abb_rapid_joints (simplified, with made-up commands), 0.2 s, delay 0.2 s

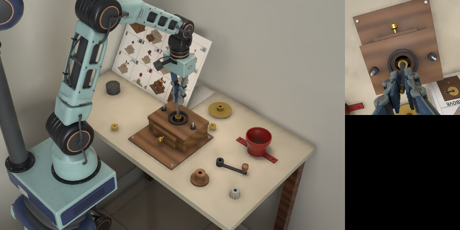R joints 9 16 8 110 -3 55 0, 464 -16 172, -1 0 -100, -2 100 0, 9. Torso joints 318. Base. Camera -498 -915 1240, 54 52 -66, 70 -72 0
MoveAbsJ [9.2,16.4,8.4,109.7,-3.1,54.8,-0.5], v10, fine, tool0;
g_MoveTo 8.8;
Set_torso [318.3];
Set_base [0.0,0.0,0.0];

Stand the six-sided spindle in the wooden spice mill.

MoveAbsJ [9.2,16.4,8.3,109.8,-3.1,54.6,-0.5], v10, fine, tool0;
g_MoveTo 28.0;
